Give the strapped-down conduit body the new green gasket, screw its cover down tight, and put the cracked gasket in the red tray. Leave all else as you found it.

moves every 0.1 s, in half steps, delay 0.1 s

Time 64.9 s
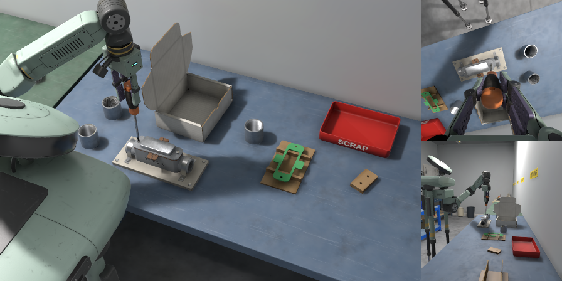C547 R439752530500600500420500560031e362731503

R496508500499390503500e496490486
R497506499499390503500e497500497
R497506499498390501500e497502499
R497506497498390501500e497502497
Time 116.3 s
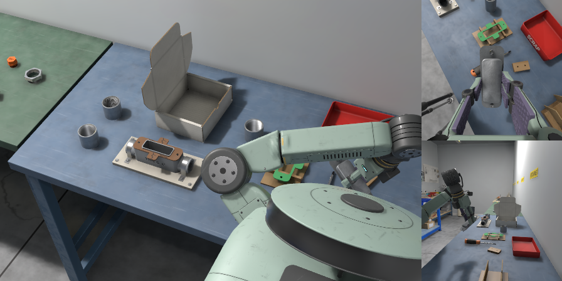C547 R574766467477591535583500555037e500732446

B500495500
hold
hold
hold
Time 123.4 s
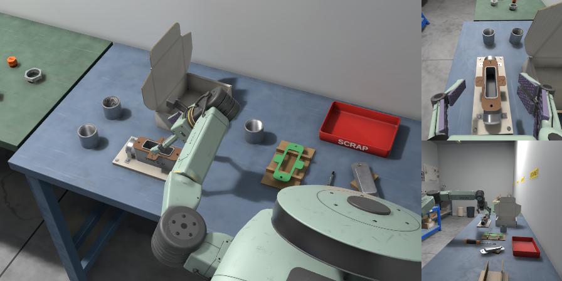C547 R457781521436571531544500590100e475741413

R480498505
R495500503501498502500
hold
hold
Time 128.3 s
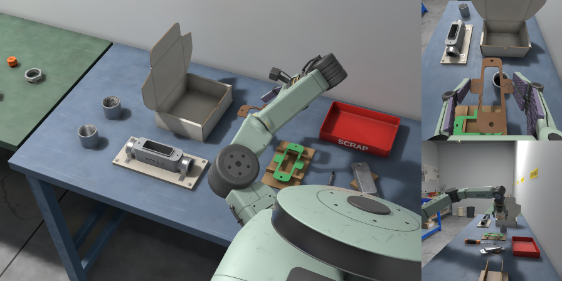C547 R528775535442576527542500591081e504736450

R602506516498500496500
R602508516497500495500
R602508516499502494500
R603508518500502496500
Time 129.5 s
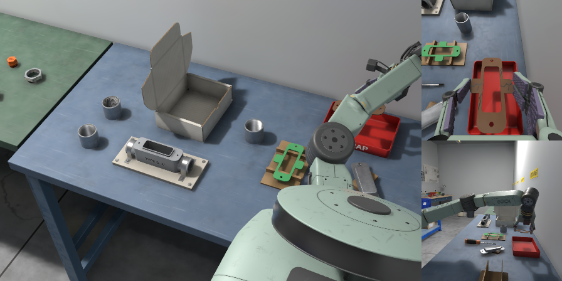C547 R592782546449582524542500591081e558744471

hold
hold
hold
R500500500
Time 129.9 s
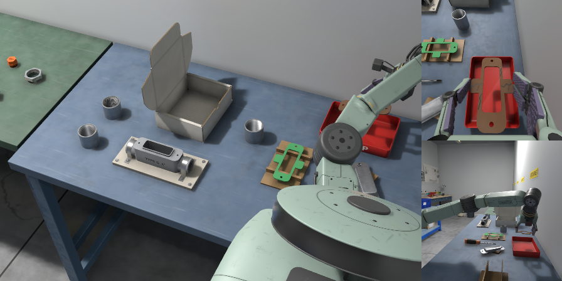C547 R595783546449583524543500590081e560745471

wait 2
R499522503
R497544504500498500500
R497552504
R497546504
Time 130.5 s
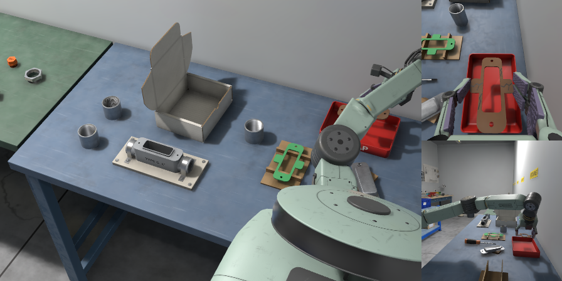C547 R595790547449583523542500591081e559748472

R498540501
R500534500e494506501
R500532500e496502500
R500532500
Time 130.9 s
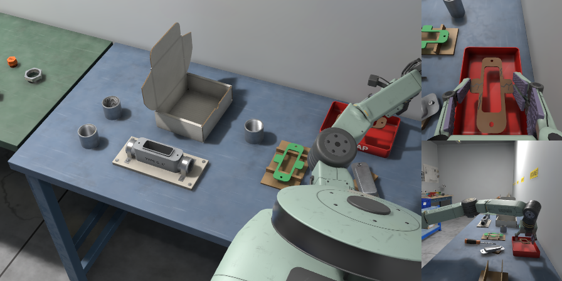C547 R594798547449583523542500591081e558751472

R500532500
R500528500
R500514500
R500504500
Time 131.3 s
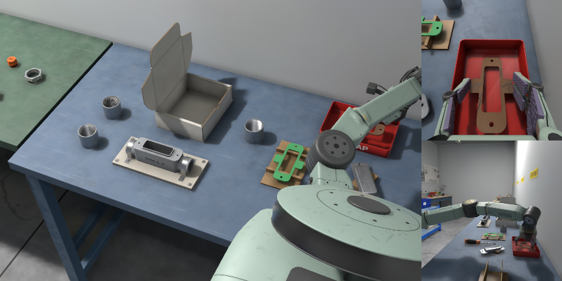C547 R594804547449583523542500591081e558753473

hold
hold
R500502500500500500510
R500500500500500500508
R500500500
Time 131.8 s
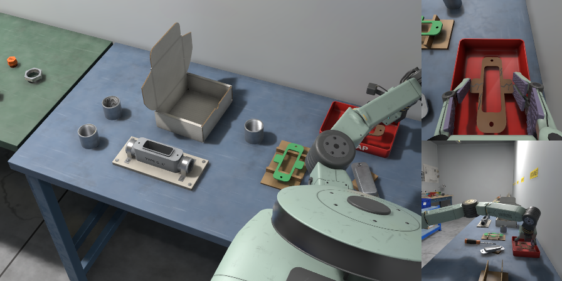C547 R594804547449583524542500591082e558753473

hold
hold
hold
R500476500
R500452500
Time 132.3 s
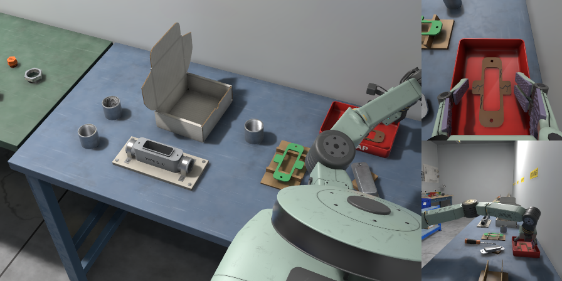C547 R594803547449583523542500591089e558752473

R500436500500502500500
R494434496500506500511
R476446487501520502500
R455466478504536503500
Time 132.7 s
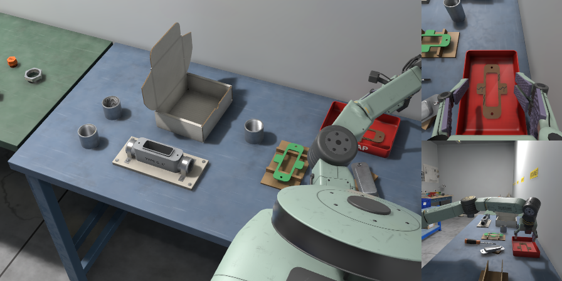C547 R594790546450583526546500589092e553745471

R438484470504548504500
R431496465505554506500
R429502460505558506500e353484448
R429504460504558504500e354516445
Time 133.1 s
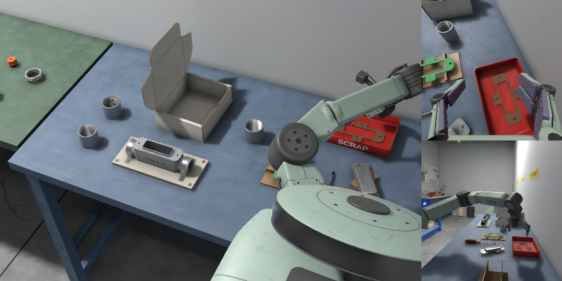C547 R582787540458580544571499570100e531739465

R429502461506556504500e358528434
R429504461506558504500
R429502461505558502500
R431502460507558501500
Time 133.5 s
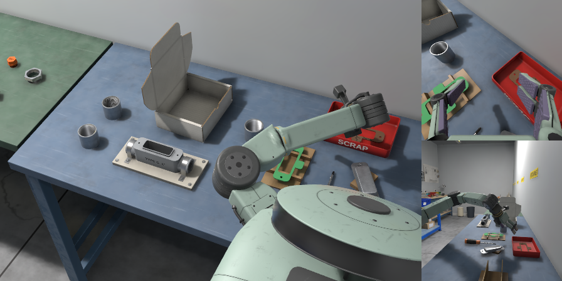C547 R565787530482575563596500527100e493744445

R431504460509558500500
R434502461508556498500
R435502463505554497500
R437502464506552499500
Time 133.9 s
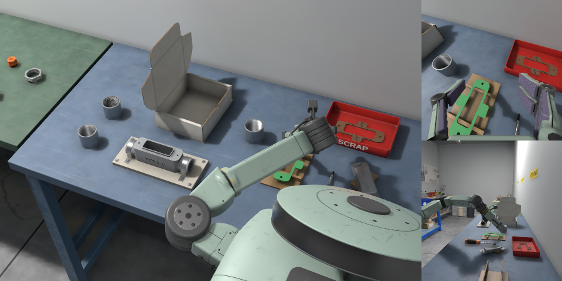C547 R552788522508571570599500489100e476753424

R453500472508542498500
R470500484505526497500
R483502493502514499500
hold
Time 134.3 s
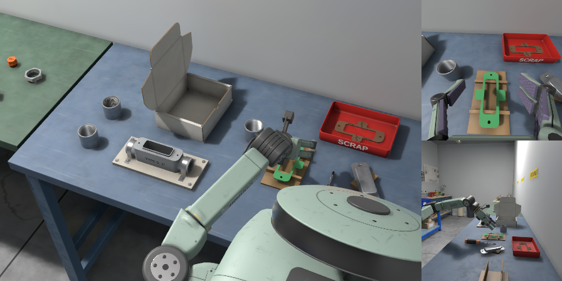C547 R541788516530568567591500459100e467765406

hold
hold
hold
R500522500
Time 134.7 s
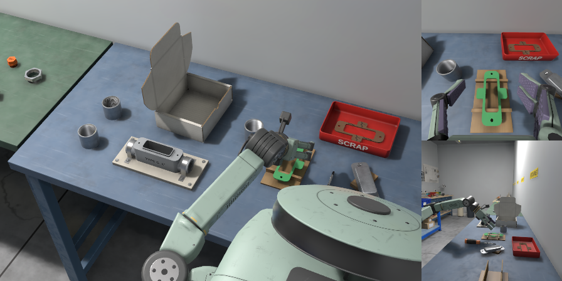C547 R541788516532568567590500457100e467766405

R500544500
R500550500
R500544500
R500534500
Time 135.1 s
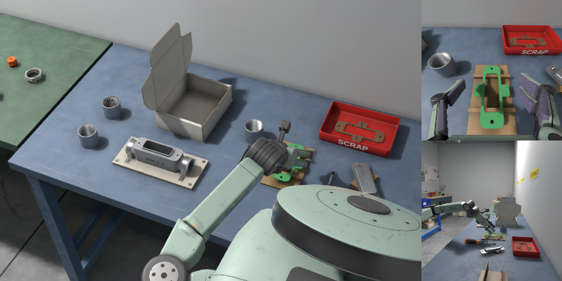C547 R541798516531568567590500457100e467771404

R500526500
R498520501
R500518500
hold
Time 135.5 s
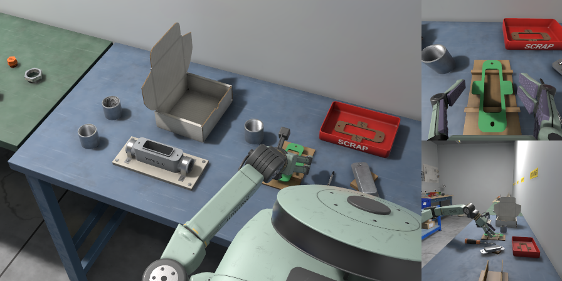C547 R540802516531568567590500457100e466773404

R500504500
hold
R500500500498500501476
hold
hold
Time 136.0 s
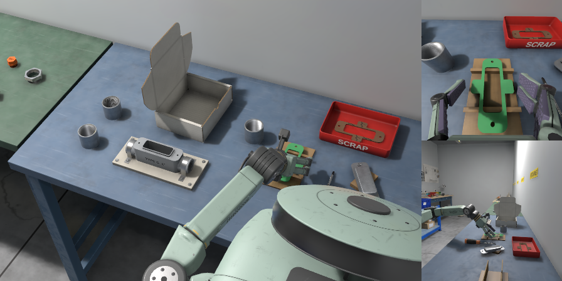C547 R540803516531568566590500457100e466774404

hold
hold
hold
hold
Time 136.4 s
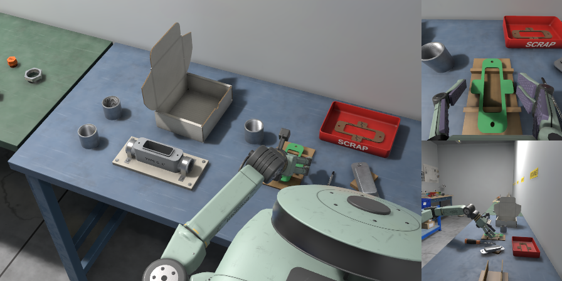C547 R540803516531568566590500457094e467774405

hold
hold
hold
R500500500500500500493
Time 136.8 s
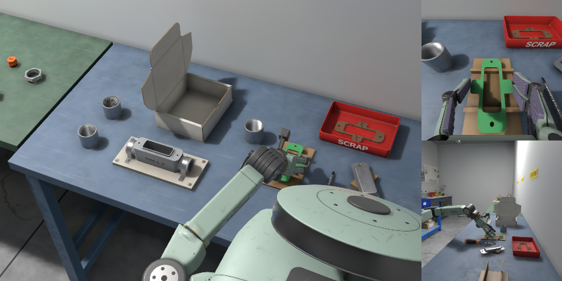C547 R540803516531568566590500457081e467774405

hold
hold
hold
hold
R500476500
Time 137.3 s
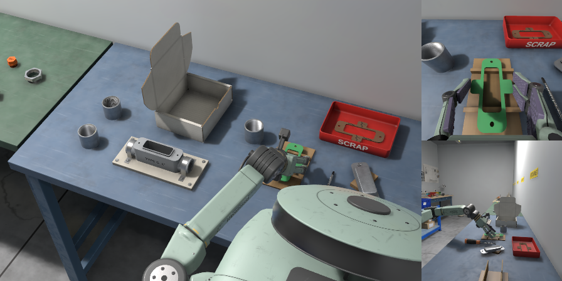C547 R540803516531568566590500457081e467774405

R497452499500498500500
R489440501500494500500
R475436504500488500500
R447438506500474500500
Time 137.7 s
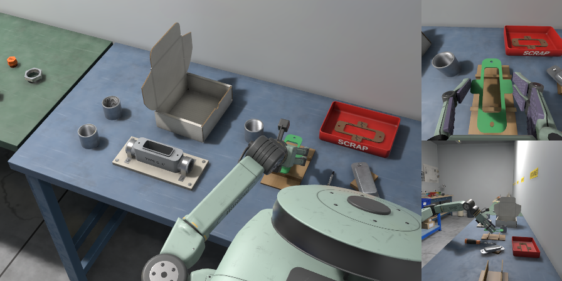C547 R539793516529568567592500460081e467769405

R421442508500460500500
R404448510500452500500
R399456508500448500500
R397466509500446500500
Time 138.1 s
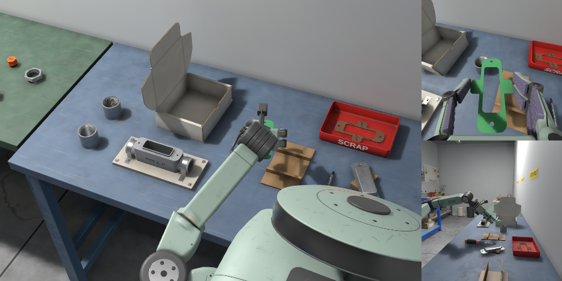C547 R521780518508568572599500490081e467759401

R391472510501442502500
R393482509501444502500e512456501
R391488510500444500500
R388494509498442501500
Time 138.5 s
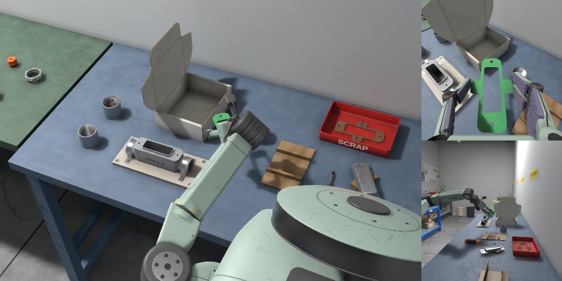C547 R494774520473568568593499537081e469748399

R388502509498442501500
R390512508499442503500
R394522506499444503500
R398530506499448503500
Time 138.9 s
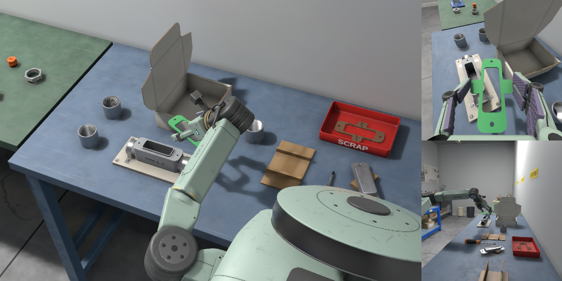C547 R472776522449569552572500570081e471745404

R410534507501454502500
R428530504500462500500
R454522503498474501500
R479512502
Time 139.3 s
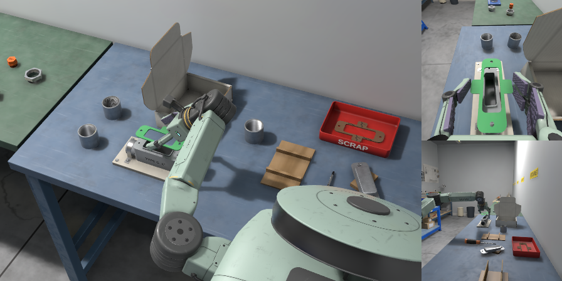C547 R453782523435568532544500590081e474746415

R494506501500498500500
R500502500
R503500501500500500500
R503500501
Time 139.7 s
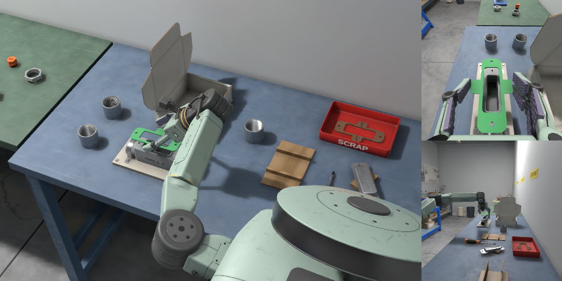C547 R452782523434568531543500590081e474747415

hold
hold
R501518502
R501532502
R501534502
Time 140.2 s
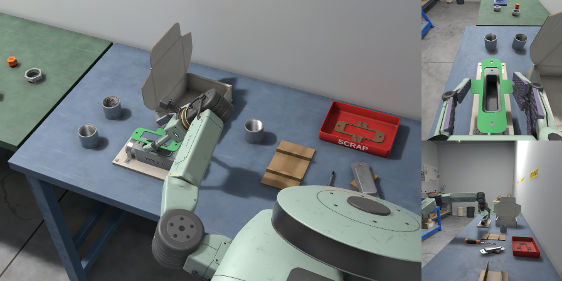C547 R453785523434568531543500590081e473748416

R501526502
R500520500
R500516500
R500514500
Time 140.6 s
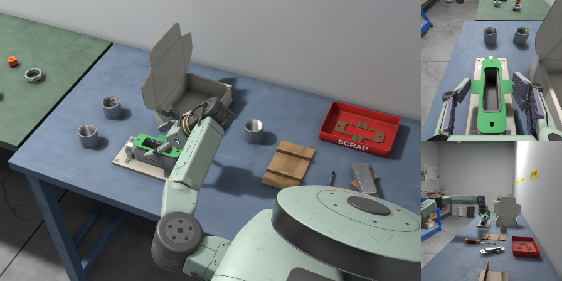C547 R453790523434568531543500590081e473750416

R500510500
R501506502
hold
hold
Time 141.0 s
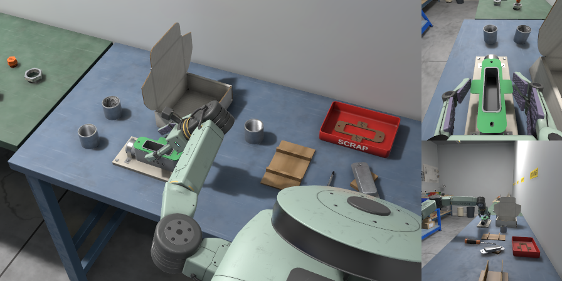C547 R453792523434568532543500590081e473751416

R501504502499500498513
hold
R500502500
hold
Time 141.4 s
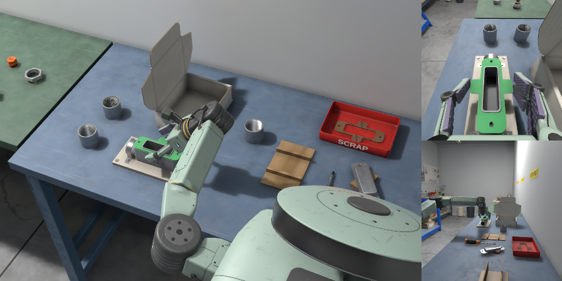C547 R453793523434568532543500590086e473751416

hold
hold
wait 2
R500476500
R503454501500502500476
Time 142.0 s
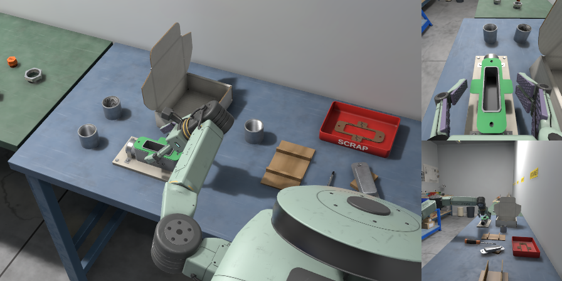C547 R453792523434569531543500590094e473750416

R515444499499504498500
R533450495497506495500
R564470490495514489500
R591494486491520487500
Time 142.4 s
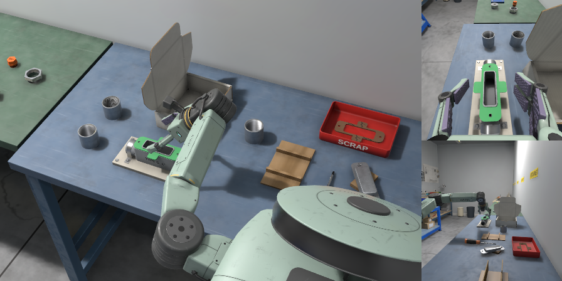C547 R459781522438571533547500588080e474745414

R603504487490522485500
R605506486490524485500
R608508484488524486500
R608508484488524486500
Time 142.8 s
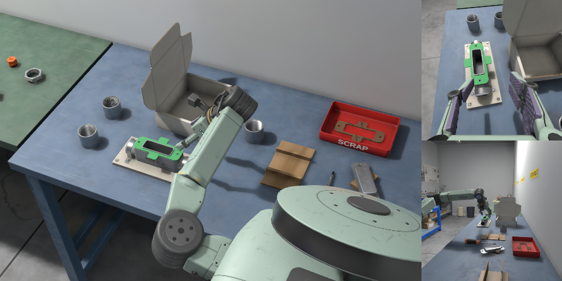C547 R478781520450578537560500580070e474745414

R608508484486524485500
R606506485486524485500
R609506486485524487500
R606508485485524487500
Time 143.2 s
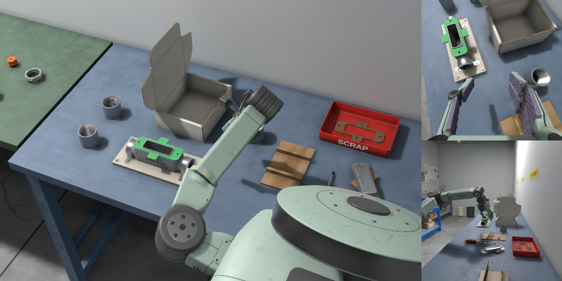C547 R502783516466586537574500568070e475745418

R610508483485524487500
R607506482485522487500
R607506482484522490500
R608508484484524490500
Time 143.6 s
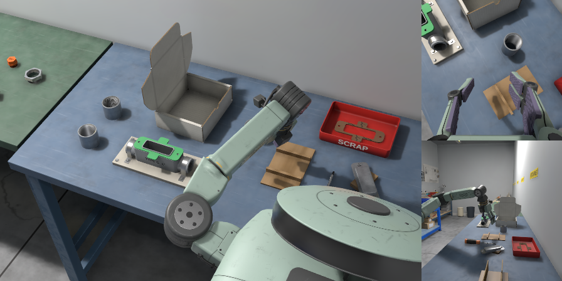C547 R526784512479592532584500554070e479744426

R606506485482524491500
R606506483482524491500
R606506483483524493500
R607506482483524493500
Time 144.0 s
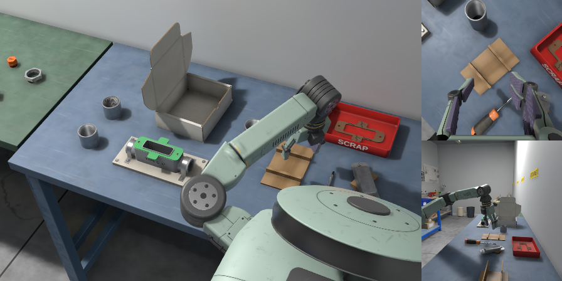C547 R549785509490597522593501537070e487744438

R606506483481524494500
R604506484482524495500
R604506484482522495500
R595504484485520496500
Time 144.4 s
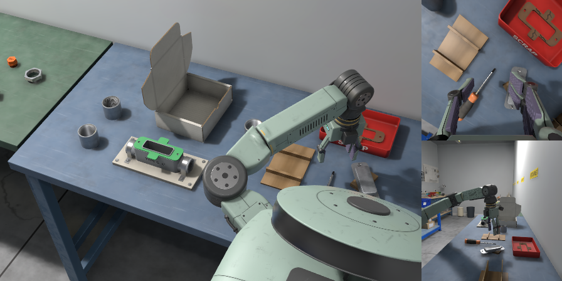C547 R573787505497599510598501520070e500744451

R572504487489516496500
R547502490492510497500
R523500497496506497500
hold
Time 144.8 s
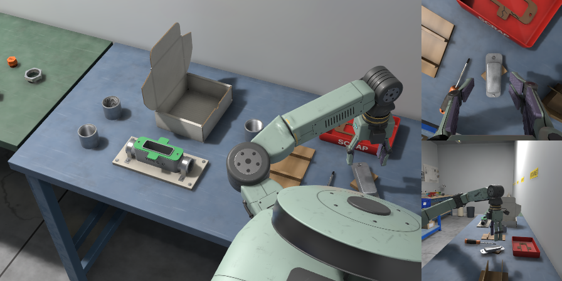C547 R590787502500600500600500507070e512745460

R500500500500500500500
hold
hold
hold
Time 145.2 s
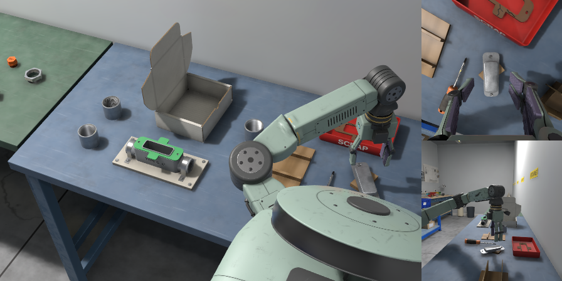C547 R590788502500600500600500506070e512745460

R497522499500500500486
R497544499500498500500
R497550499
R497544499e490526503
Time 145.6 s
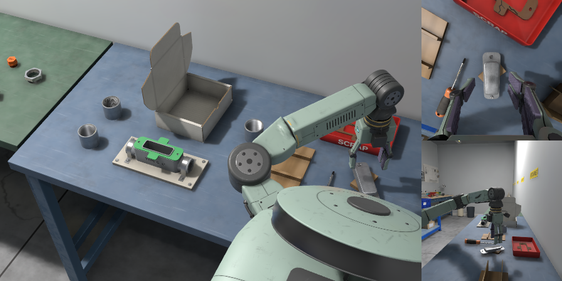C547 R590792502500600500600500507063e511747460

R499534498e493524504
R500524500
R500520500
R500518500
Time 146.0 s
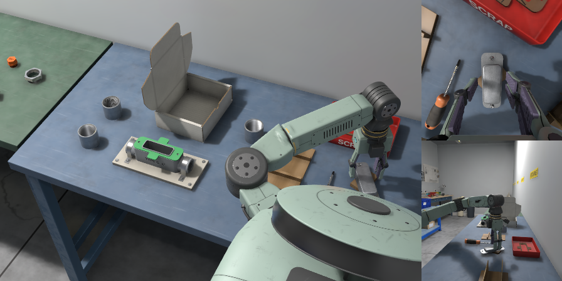C547 R589801501500600500600500507056e510752460

R500512500
hold
hold
R500498500500500500460
